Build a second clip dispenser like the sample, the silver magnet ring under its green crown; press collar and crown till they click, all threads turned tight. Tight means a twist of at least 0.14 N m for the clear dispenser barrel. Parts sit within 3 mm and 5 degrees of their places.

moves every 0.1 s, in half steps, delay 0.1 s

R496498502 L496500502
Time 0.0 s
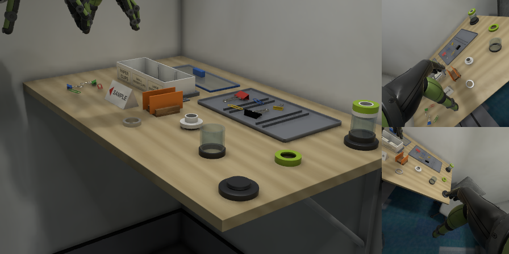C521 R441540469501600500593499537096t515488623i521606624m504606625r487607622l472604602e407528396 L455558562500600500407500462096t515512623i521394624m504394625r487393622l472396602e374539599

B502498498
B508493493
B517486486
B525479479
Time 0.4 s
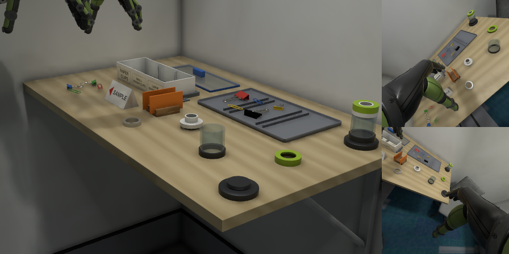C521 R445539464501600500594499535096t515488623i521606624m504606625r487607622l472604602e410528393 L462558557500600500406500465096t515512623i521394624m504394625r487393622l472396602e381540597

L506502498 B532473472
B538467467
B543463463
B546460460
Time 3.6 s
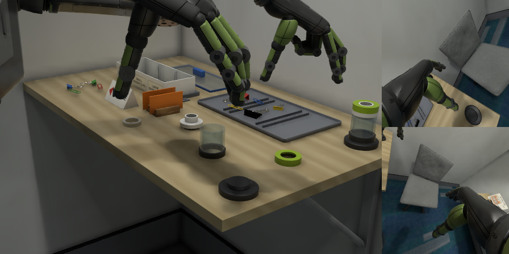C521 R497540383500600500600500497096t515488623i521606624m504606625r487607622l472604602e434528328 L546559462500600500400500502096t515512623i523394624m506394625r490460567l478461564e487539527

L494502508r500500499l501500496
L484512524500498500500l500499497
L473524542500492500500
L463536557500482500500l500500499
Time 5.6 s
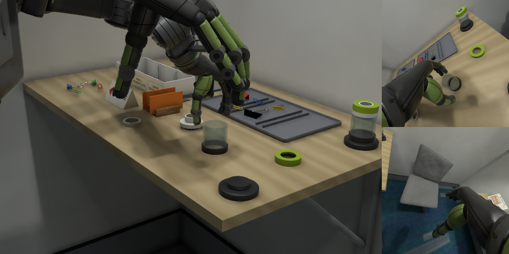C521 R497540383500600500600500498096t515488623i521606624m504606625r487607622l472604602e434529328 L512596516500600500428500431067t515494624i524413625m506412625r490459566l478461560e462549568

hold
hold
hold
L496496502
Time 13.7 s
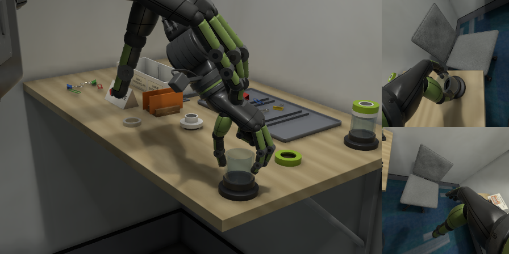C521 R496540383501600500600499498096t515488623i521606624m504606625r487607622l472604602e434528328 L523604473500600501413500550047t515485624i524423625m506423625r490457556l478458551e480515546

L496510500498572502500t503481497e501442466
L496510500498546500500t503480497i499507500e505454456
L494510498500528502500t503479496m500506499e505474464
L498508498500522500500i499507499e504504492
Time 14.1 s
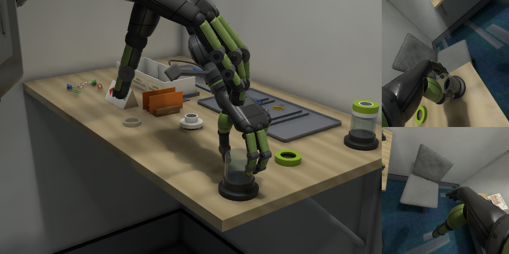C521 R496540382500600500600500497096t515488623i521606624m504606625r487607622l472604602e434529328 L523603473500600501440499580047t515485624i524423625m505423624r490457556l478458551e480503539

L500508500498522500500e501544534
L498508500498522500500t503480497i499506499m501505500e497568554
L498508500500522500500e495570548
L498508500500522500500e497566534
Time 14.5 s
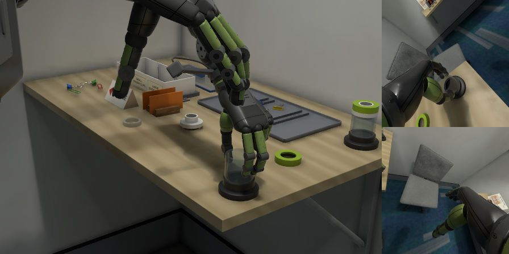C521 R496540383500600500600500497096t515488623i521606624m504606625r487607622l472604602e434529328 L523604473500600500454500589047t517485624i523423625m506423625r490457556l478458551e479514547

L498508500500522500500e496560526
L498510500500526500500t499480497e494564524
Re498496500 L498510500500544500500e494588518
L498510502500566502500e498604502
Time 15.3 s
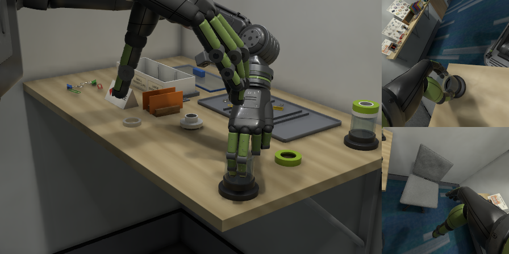C521 R496540383500600500600500497096t515488623i521606624m504606625r487607622l472604602e434528328 L523603473500600500539500592047t517484624i524422625m506422625r490457556l478458551e482540543

L496512500500604502500t498481496i499508499m501506499e532514389
L496512500500604502500t499480496i499509499m501507499e526510380
L496510500500606502500t499479496e518500376
L496510500500606500500i499510499m500508499e510496382
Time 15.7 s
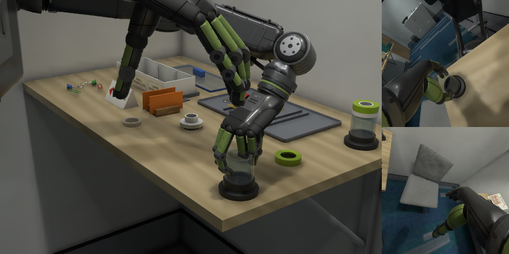C521 R497540382500600500600500497096t515488623i521606624m504606625r487607622l472604602e434528328 L523604473500600500592500539047t516483624i524422625m506422625r490457556l478458551e488541519

L496508500500590500500t499487498i499506499m500505499e501498408
L496502502502550500500t500498500i500501500m500501500
L496498502t500502500i500498500m500498500
Lt500504500i500496500m500496500
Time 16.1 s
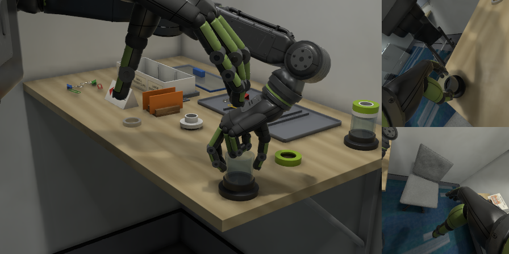C521 R497540382500600500600500497096t515488623i521606624m504606625r487607622l472604602e434528328 L523603473500600500600500498049t516485624i524420625m506421625r490457556l478458551e488540508

Lt500508500i500492500m500492500r500501501l500501501
Lt499508500m500492500r500501502
Li499497500m500496500r500502506l501502505
Lt499502500r500501504l501501504
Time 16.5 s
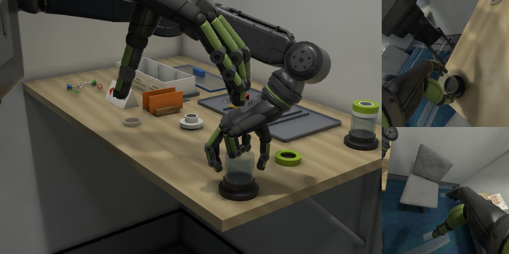C521 R497540382500600500600500497096t515488623i521606624m504606625r487607622l472604602e434528328 L523604473500600500600500498065t516493624i524413625m506412625r490459559l478460553e488540508

Ll501502504
Lr500502503l500500504
Lr500502503
L496498502r500501503
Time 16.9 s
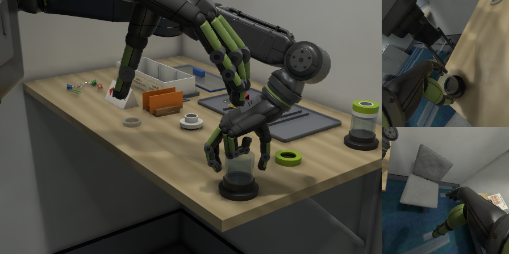C521 R497540382500600500600500497096t515488623i521606624m504606625r487607622l472604602e434528328 L523604473500600500600500498065t515493624i523413625m506413625r490461563l478461558e488540508

Ll501500501
Lr500499501
Lr500499501
Lr500499501
L496498504500498500500
L496498504500464500500
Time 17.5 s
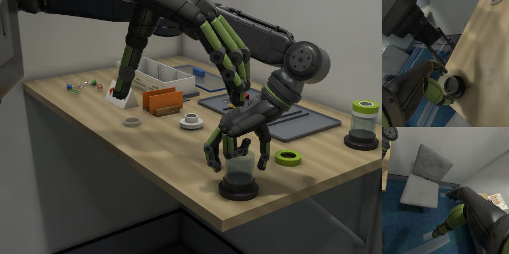C521 R497540382500600500600500497096t515488623i521606624m504606625r487607622l472604602e434528328 L523604473500600500600500498065t515493624i523413625m506413625r490460565l479461559e488540508

L498498502500424500500
L500498504500402500500e493502592
L498498504498396498500
L498496502498396498500
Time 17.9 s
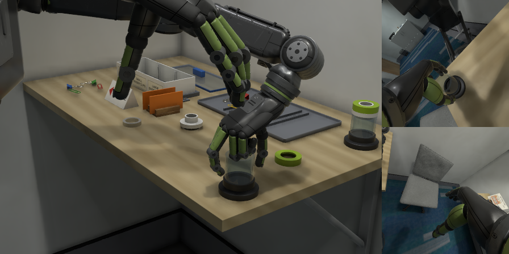C521 R497540383500600500600500498096t515488623i521606624m504606625r487607622l472604602e434528328 L523604473500600501580499560065t515493624i523413625m506413625r490460566l479461559e487540527

L498496500498396500500e470492606
L498496500498396500500
L498496502498396498500
L498496500498406498500e471466564
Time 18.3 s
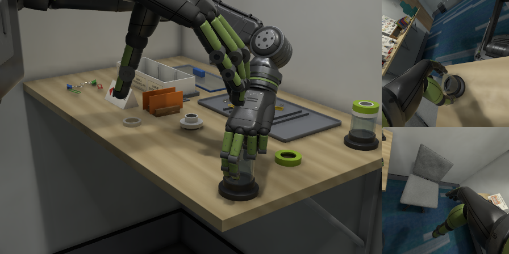C521 R497540382500600500600500498096t515488623i521606624m504606625r487607622l472604602e434528328 L523604473500600501525499597065t515493624i523413625m506413625r490460566l479461559e480538549

L498496500498422500500e483448538
L498496500498430500500
L498496500498438498500e496434504
L496496500498448498500
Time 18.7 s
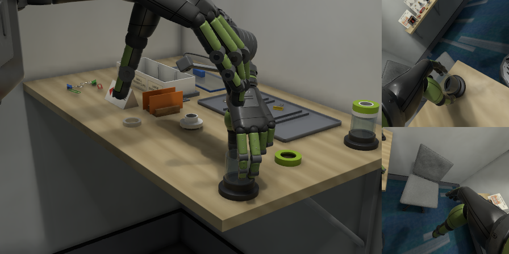C521 R497540383500600500600500497096t515488623i521606624m504606625r487607622l472604602e434528328 L523604473500600500462500592065t515493624i523413625m506413625r490460566l479461559e477525553

L496498500500454500500e504462488
L496500500500456502500e498502504
L496498500500448502500e494540516
L498498502500434500500e496562514
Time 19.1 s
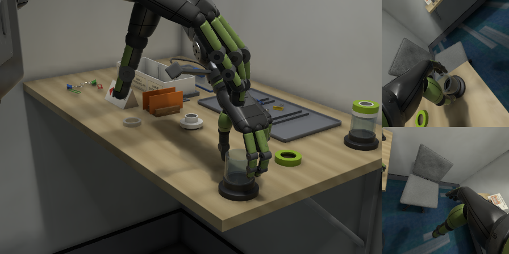C521 R497540382500600500600500497096t515488623i521606624m504606625r487607622l472604602e434528328 L523604473499600500436499577065t515493624i523413625m506413625r490460566l479461559e477524554

L502496504500424498500
L502496502500412498500e516532474
L502496500500402498500
L500498498500398498500
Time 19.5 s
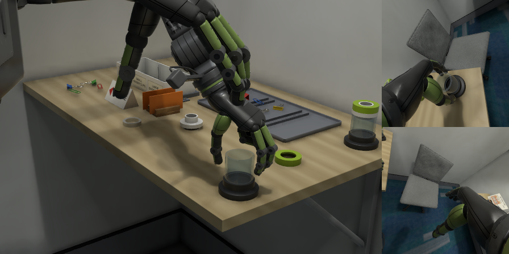C521 R496540383500600500600500497096t515488623i521606624m504606625r487607622l472604602e434528328 L523604473499600500404499527065t515493624i523413625m506413625r490460566l479461559e480533550

L498500500502396500500e535520421
L498500502502396500500
L498498500502396500500
L496500502502396502500e521522412
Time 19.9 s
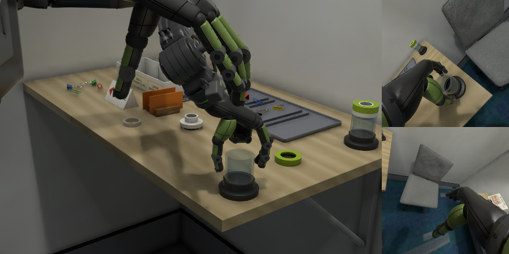C521 R497540382500600500600500497096t515488623i521606624m504606625r487607622l472604602e434528328 L523603473501600499417500444065t515493624i523413625m506413625r490460566l479461559e486539533

L496500502502396502500e517504414
L496498502502396502500e513494416
L496498500500398502500e509486422
L496498502500398502500e507476426
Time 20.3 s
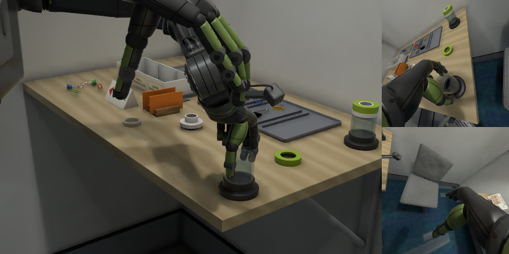C521 R497540382500600500600500497096t515488623i521606624m504606625r487607622l472604602e434528328 L523604473500600500481500402065t515493624i523413625m506413625r490460566l479461559e488538516

L498498502502398500500e501478434
L498496502502428500500e499486454
L498496502500470500500
hold
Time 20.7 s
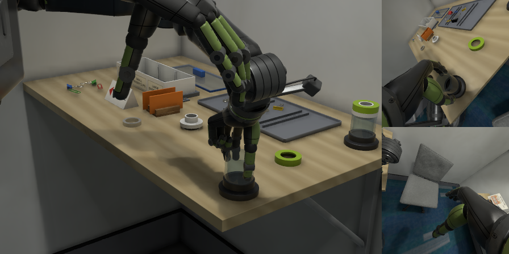C521 R497540382500600500600500497096t515488623i521606624m504606625r487607622l472604602e434528328 L523603473500600501532501405065t515493624i523413625m506413625r490460566l479461559e489535506

Lt500496500i500503500m500502500
Lt500494500i500505500m500505500
L498500500t500494500i500505500
Lt500495500i500505500m500505500
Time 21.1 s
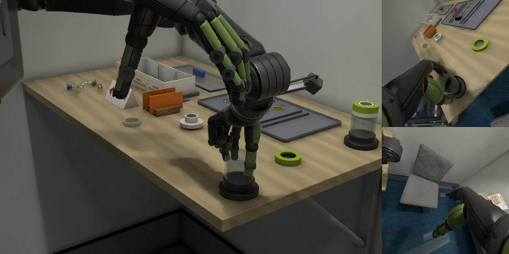C521 R497540383500600500600500498096t515488623i521606624m504606625r487607622l472604602e434528328 L523604473500600500533500405056t515488624i523418625m506417625r490460566l479461559e489535506

Lt500495500i500505500m500504500
Li500505500m500504500
Lt500501500i501500500m500504500
Li500499500m500504500
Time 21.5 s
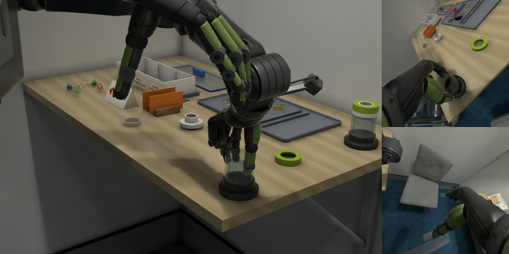C521 R497540382500600500600500497096t515488623i521606624m504606625r487607622l472604602e434528328 L523604473500600500532500405051t515487624i524420625m506422625r490460566l479461559e489535506

Lt500498500i500501500m500500501
Lt501482498i499509499m500507499r500500499l500500499
Lt502467492i499517497m500514496r500500497l500500497
Lt503461488i498520496m500519494
Li498520496r500500497l501499497
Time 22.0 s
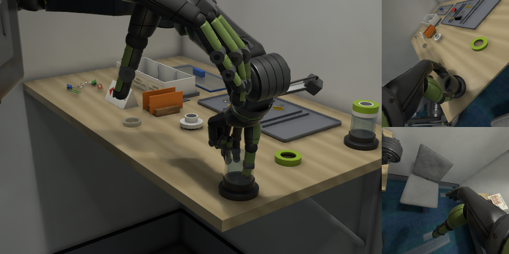C521 R497540382500600500600500497096t515488623i521606624m504606625r487607622l472604602e434528328 L523604473500600500532500405046t515483624i524422625m506423625r490460563l479461557e489535506

Lt503461487i498522495m499520493r500500497l501499498
L498498504l501499498
Lr500500497l500500498
hold
Lt504461487m500520494r500499497l500500498
hold
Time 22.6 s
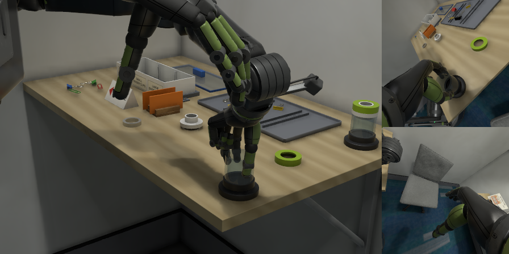C521 R497540382500600500600500497096t515488623i521606624m504606625r487607622l472604602e434528328 L523604473500600500532500405045t515483624i524422625m505423625r490460559l479460553e489535506

L498504502
L498512502500502500500r500499499l500499499
L498514502500534500500
L500514502500578500500
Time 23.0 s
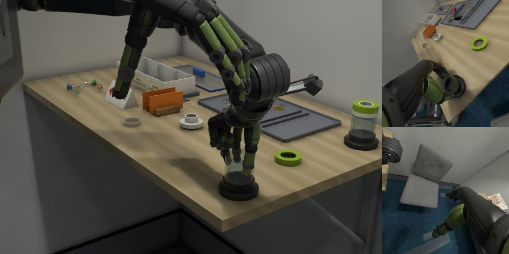C521 R496540382501600500600499497096t515488623i521606624m504606625r487607622l472604602e434528328 L523604473500600500523500403045t515483624i524423625m505423625r490459557l478459552e489535507

L500514502498604500500r499499499l500499499e503470542
L500514502498610500500e499462550
L498514500500612502500e497464556
L498512500500612502500e493468562
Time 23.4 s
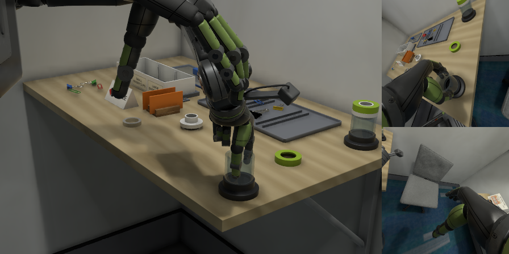C521 R496540383501600500600499498096t515488623i521606624m504606625r487607622l472604602e434528328 L523604473501600500456500410045t514483624i524423625m505423625r490458556l478458551e489526518

L500512500500612500500e489468566
L498512500500612500500e483472576
L498512500500612502500e479482578
L498512500500612502500e473484580
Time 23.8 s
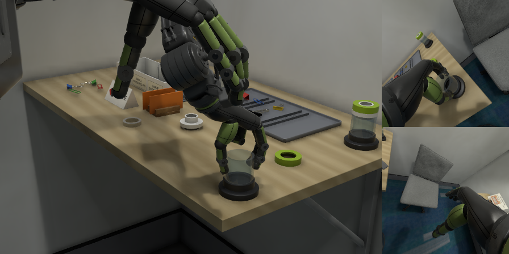C521 R496540383501600500600499498096t515488623i521606624m504606625r487607622l472604602e434528328 L523605473500600500404500472045t513484624i524424625m505424625r490458556l478458551e485519535

L496512500500612500500t507460487i497520496m501519494r500499500e469502582
L496514500500608500500
L496514500498584500500
L496512500498548500500
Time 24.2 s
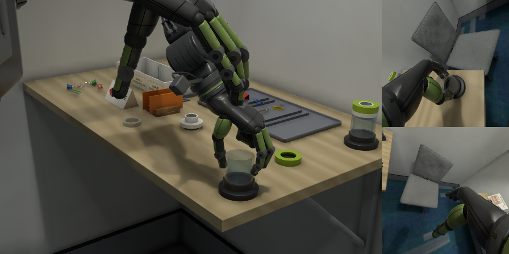C521 R496540383501600500600499498096t515488623i521606624m504606625r487607622l472604602e434528328 L523605473500600501413500549045t514484624i523424625m506424624r490457556l478458551e480516547

L496512500498526502500
L496512500500520502500
L496512500500518500500
L494514500500518500500
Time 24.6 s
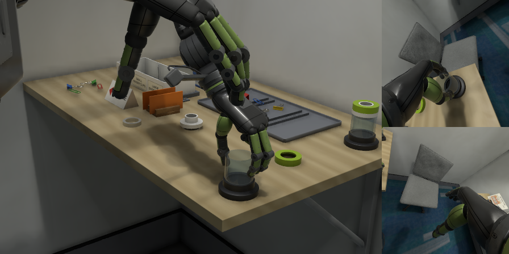C521 R496540383500600500600500497096t515488623i521606624m504606625r487607622l472604602e434528328 L523605473500600500424500565045t515484624i523424625m506424624r490457556l478458551e479513546

L494514500500518502500
L494514498500518502500
L494514498500518502500
L492514500500518502500
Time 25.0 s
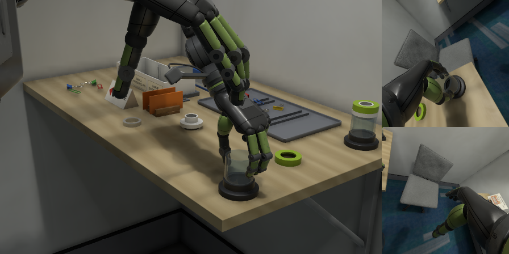C521 R496540383500600500600500497096t515488623i521606624m504606625r487607622l472604602e434528328 L523605473500600500433500575045t514484624i523424625m506424624r490457556l478458551e480507541

L494514500500518502500e506486474
L496514500500516500500e506508492
L496514500500516500500e502528518
L496514500500524502500e499568550
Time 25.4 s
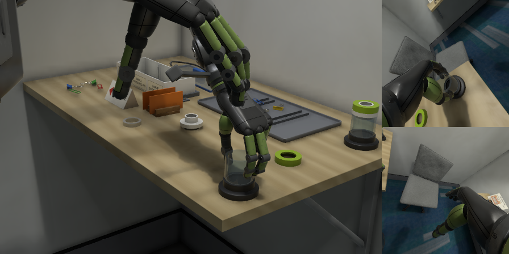C521 R496540382501600500600499498096t515488623i521606624m504606625r487607622l472604602e434528328 L523605473501600500444500583045t514485624i523424625m506424624r490457556l478458551e480506540

L496514500500536502500e493602568
L496514502500544502500e491608556
L496514502500546500500t504459487m500517495e493598534
L496514502500546500500e492588518
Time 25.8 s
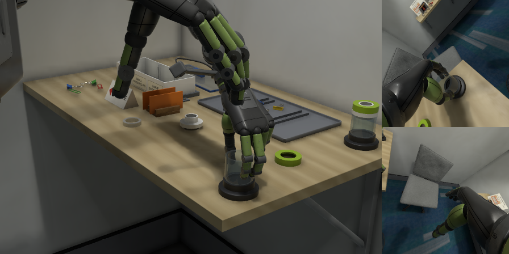C521 R496540383500600500600500497096t515488623i521606624m504606625r487607622l472604602e434528328 L523604473500600500467500594045t516485624i523424625m506425624r490457556l478458551e478525552

L496514502500560502500e498594498
L496516504500584502500e509594468
L496516504500602502500e525568434
L496516504500610502500e535540405
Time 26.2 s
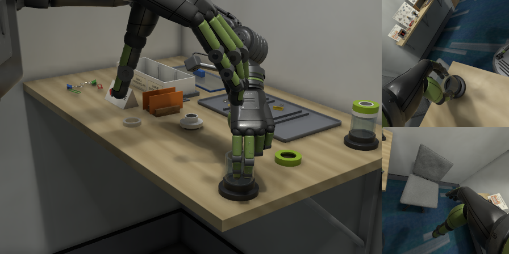C521 R496540382501600500600499497096t515488623i521606624m504606625r487607622l472604602e434528328 L523604473501600500528500596045t516484624i523424625m506425624r490457556l478458551e481541545

L496516504500612502500e536520387
L496516504500612502500e532510375
L496516506502612502500e524502368
L494516506502614502500e512496370
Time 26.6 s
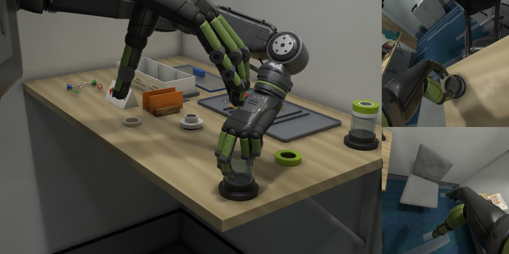C521 R496540382500600500600500497096t515488623i521606624m504606625r487607622l472604602e434528328 L523604472500600499585500553045t518484624i523423625m505425624r490457556l478458551e487542520

L494516506502588502500
L496514506502544500500
L496514506500516500500t495460487
hold
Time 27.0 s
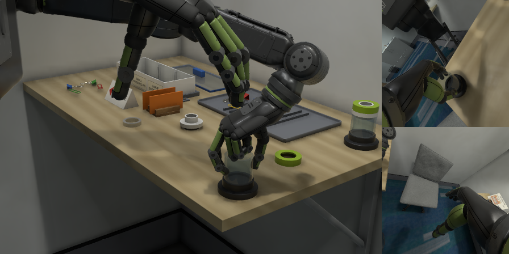C521 R496540382500600500600500497096t515488623i521606624m504606625r487607622l472604602e434528328 L523605472500600500600500507044t526483624i522422625m505426624r490457556l478458551e488541509

hold
L498506504t496479496i500511499m501508498
L498498506t499500500i500501500m500501500
L498498504t500502500i500498500m500498500
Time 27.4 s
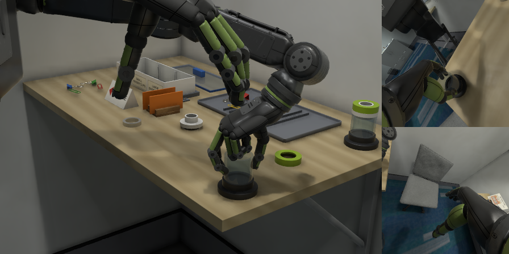C521 R496540382500600500600500497096t515488623i521606624m504606625r487607622l472604602e434528328 L523604473500600500600500506045t526484624i522422625m505425624r490457556l478458551e488541509

L498498504t501504500i499496500m500496500
Lt498511500i500490500m500490500r500501502l500501501
Lt493511500i501488500m501487500r500500504l501502505
Lt492507500i501495500m501491500r500501504l500501503
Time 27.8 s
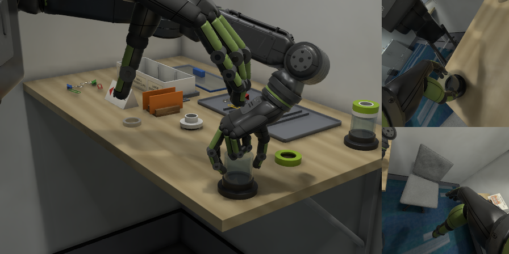C521 R497540382500600500600500497096t515488623i521606624m504606625r487607622l472604602e434528328 L523604473500600500600500505066t523494624i522411626m505415625r490458558l478459553e488541509

Lt493501500i501501499m501497500r500503504l501501505
L496494502i501503500r500502504l501501504
L496476502500498500500t497499500r500502503
L496454506500494500500r500500502l500501502
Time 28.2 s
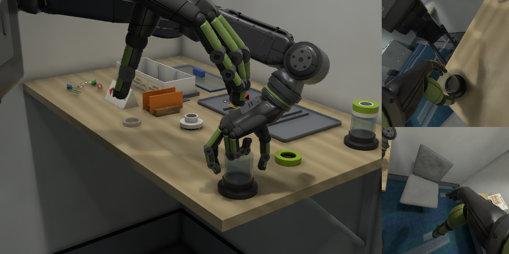C521 R497540382500600500600500498096t515488623i521606624m504606625r487607622l472604602e434528328 L523604473500600500600500505068t516495624i524412625m506412625r490460563l479460558e488540510

L492440528500480500500r500500502
L485440552500464500500t500493501i500506500m501506501r500499502l500500501e494466598
L477458578500450500500t500495500i500501500m501502500e480474628
L471482592500440500500t501483499i499507500m500507499r500499499l501500499e466488639
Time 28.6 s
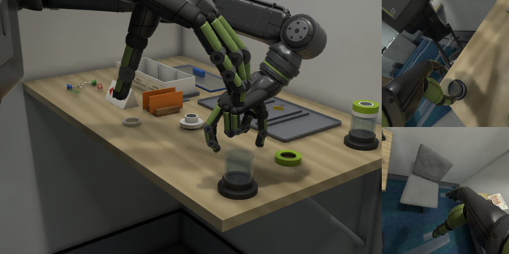C521 R497540382500600500600500498096t515488623i521606624m504606625r487607622l472604602e434528328 L521592480500600501597500524062t515491625i524415626m506415625r490460565l478461559e487533530

L470500598498436500500t500496500i500505500m500505500r500500501l501500500e452500637
L472508598498436500500t499497500r500500501e436504629
L472514598500436500500i500504500m500504501l500500501e432506613
L472518596500436500500t500488498i500506499m500505499r500500499l500500499e420506605
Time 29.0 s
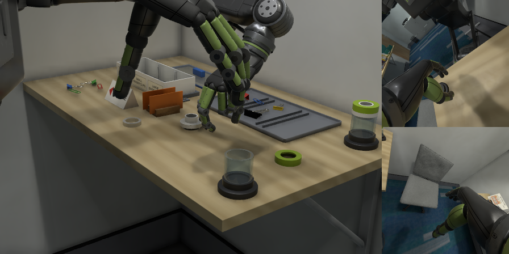C521 R497540383500600500600500498096t515488623i521606624m504606625r487607622l472604602e434528328 L515593504500600500571499571048t515484624i524421626m506421625r490460566l479461559e474533559

L472518596500438500500t500499500i500503500m500502500r500501500l500500501e415504593
L472516596500438500500t501490499i500506500m500506499r500500499l500500499e409502583
L472516596500438500500t500506501i500499501m500499501r500500501l500500501e405498574
L470518596500438500500i500498500
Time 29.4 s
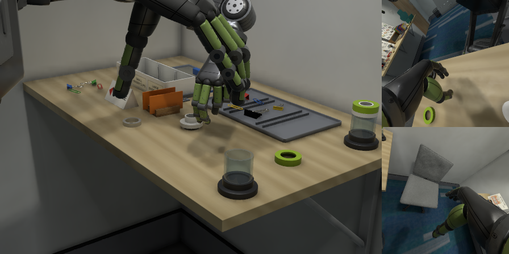C521 R497540383500600500600500497096t515488623i521606624m504606625r487607622l472604602e434528328 L509597525500600500530500595036t515477624i523426626m506426625r490460566l479461559e454534578

L472516596500438500500
L471516594500442500500m500499500
L473516586500458500500
L477514576500476500500
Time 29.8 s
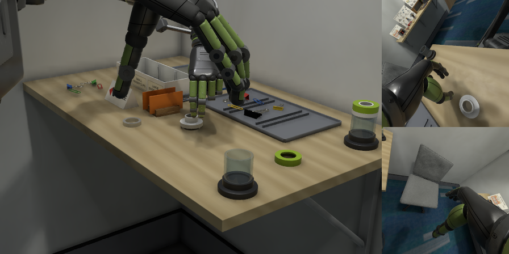C521 R496540383500600500600500498096t515488623i521606624m504606625r487607622l472604602e434528328 L503601546500600500489500599045t515483624i524423625m506423626r490460566l479461560e435533588

L483510558500490500500
L487506540
L492502520
hold
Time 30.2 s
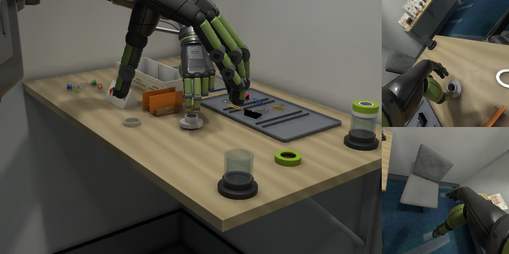C521 R497540383500600500600500497096t515488623i521606624m504606625r487607622l472604602e434528328 L501603555500600500484500599045t515483624i524423625m506423625r490460566l479461560e430533589

L498498500
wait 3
L500498498
L500498496
hold
